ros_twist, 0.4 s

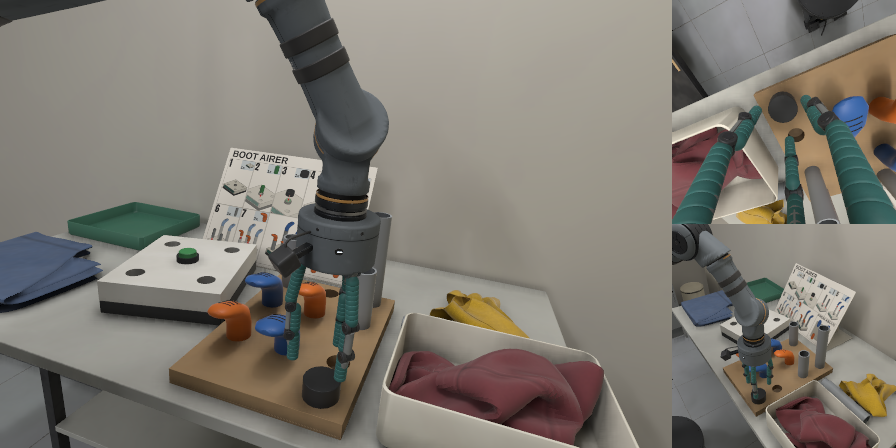R 397 -443 96, 0 3 -100, -35 94 2, 69. Base. Camera -56 -584 430, 91 28 -30, 32 -94 8

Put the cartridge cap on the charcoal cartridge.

twist: {linear: {x: -0.001, y: -0.005, z: -0.018}, angular: {x: 0.00, y: 0.00, z: 0.00}}
gripper: {position: 0.069}
cmd_vel: {linear: {x: 0.000, y: 0.000}, angular: {z: 0.000}}
